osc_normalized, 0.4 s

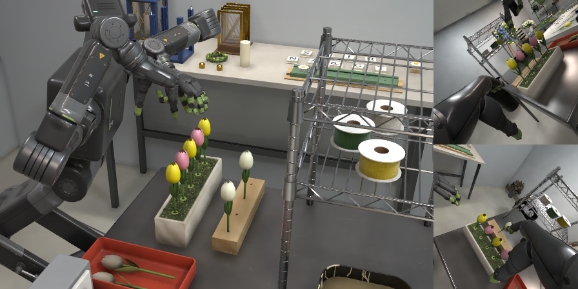R 333 -352 284, 1 0 -100, 96 27 1, 96, tips 15 -12 123, 24 104 125, 7 106 125, -10 41 66, -21 39 60. L 343 -89 146, 33 -31 -89, -65 61 -45, 96, tips 15 12 123, 21 -106 124, 4 -107 125, -13 -107 122, -28 -104 102. Camera 577 -1494 840, -9 87 -49, 99 10 0

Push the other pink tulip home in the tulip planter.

[-0.014, -0.015, 0.001, 0.007, 0.003, -0.016, -1.00, 0.000, 0.000, 0.000, 0.000, 0.000, 0.000, 0.000, 0.000, 0.000, 0.000, 0.000, 0.000, 0.000, 0.000, 0.000, 0.004, -0.001, 0.002, 0.000, 0.000, 0.000, -1.00, 0.000, 0.000, 0.000, 0.000, 0.000, 0.000, 0.000, 0.000, 0.000, 0.000, 0.000, 0.000, 0.000, 0.000, 0.000]
